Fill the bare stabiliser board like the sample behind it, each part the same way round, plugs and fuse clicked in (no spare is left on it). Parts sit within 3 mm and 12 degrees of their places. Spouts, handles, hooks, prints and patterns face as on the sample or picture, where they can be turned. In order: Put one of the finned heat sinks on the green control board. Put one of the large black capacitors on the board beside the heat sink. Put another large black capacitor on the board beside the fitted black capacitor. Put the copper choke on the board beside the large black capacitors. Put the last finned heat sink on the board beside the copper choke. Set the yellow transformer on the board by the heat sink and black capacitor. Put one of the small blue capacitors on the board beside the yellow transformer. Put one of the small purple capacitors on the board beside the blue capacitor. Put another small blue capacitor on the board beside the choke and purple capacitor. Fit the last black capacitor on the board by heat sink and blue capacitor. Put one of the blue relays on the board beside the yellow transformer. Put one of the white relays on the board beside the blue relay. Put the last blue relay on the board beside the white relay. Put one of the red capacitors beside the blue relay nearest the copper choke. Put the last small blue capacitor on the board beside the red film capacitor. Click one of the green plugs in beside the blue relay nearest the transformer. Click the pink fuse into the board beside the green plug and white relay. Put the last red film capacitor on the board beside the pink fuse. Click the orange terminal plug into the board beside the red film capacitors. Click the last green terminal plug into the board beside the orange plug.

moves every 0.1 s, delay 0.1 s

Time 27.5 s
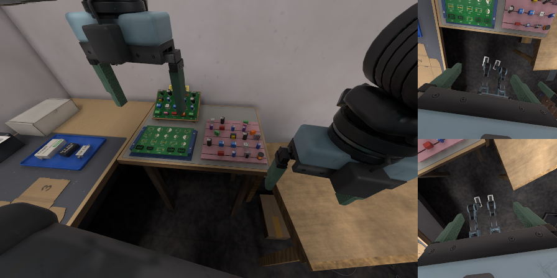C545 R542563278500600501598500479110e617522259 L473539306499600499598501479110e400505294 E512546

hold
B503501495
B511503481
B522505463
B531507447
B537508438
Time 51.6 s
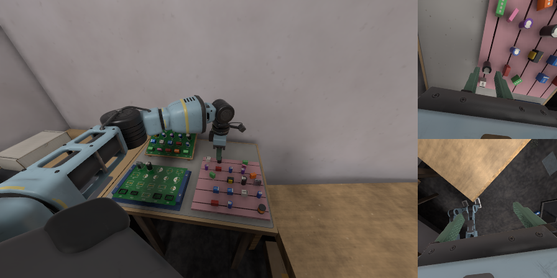C536 R607567229500600501585500448110e626542159 L511610366499600500486499401033e442554334 E532536

hold
L501501500
L502502501
L502504501
L501507500
L501509500
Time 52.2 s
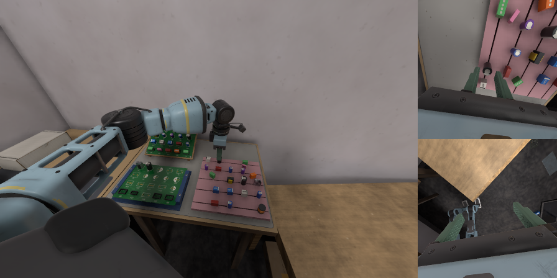C536 R607567229500600501585500448110e626542159 L512611366499600500486500401033e442555334 E532536

L500510500
L500508500
L500507500
L500504501
L500502500
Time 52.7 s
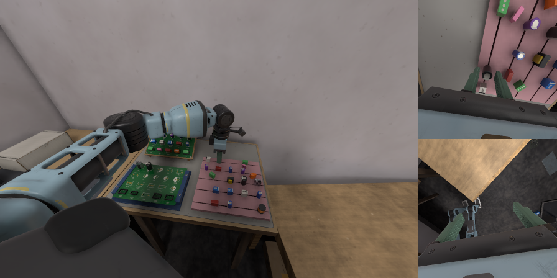C536 R607567229500600501585500448110e626542159 L512615366499600500486500401033e443556334 E532536

L500501500
L500501500500500500478
L500500500
hold
hold
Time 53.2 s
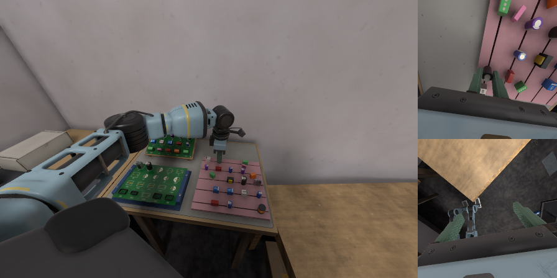C536 R607567229500600501585500448110e626542159 L512616366499600500486500401021e443557334 E532536

hold
hold
L500489500
L500478500500499500500
L498467500500497500500
L494464499500492500500e493481501
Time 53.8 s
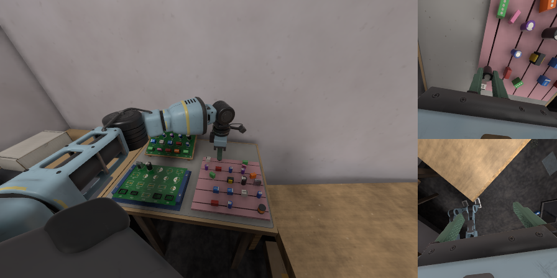C536 R607567229500600501585500448110e626542159 L512610366499600500488500401020e442555334 E532536

L486472497500481500500e486484501
L478484495500469500500e477492500
L471493493499460500500e468498498
L467498492499454500500e466500497
L465499492500451500500e464500495
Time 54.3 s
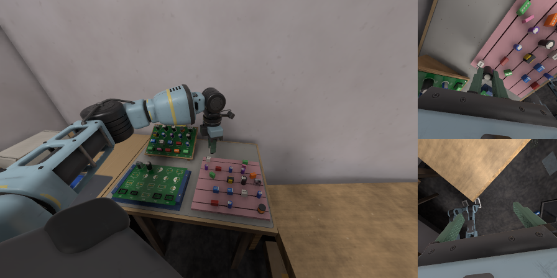C536 R607567228500600501585500448110e626542159 L501599363500600499538500407020e433549334 E532536

L465500492500450500500e466500494
L465500492500450500500e465500492
L465500492500450500500e465500490
L465500492500451500500e467500489
L465500492499450500500e469500488
